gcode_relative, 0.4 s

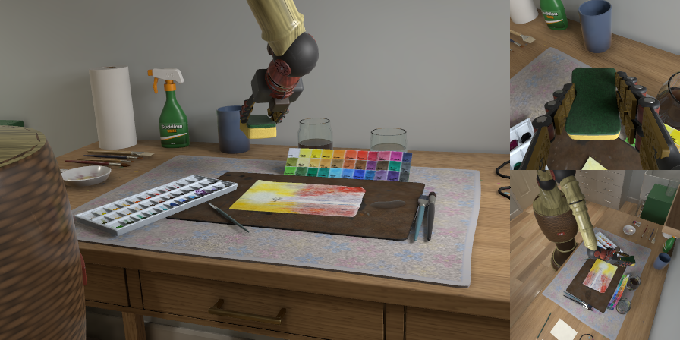R 655 422 145, 9 84 -54, 99 -14 -5, 53. Camera 150 -741 389, 37 89 -28, 91 -40 -5

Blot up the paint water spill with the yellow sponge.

G91 G1 X34.0 Y-92.4 Z-3.8 A0.0 B0.4 C-14.0 S52.1
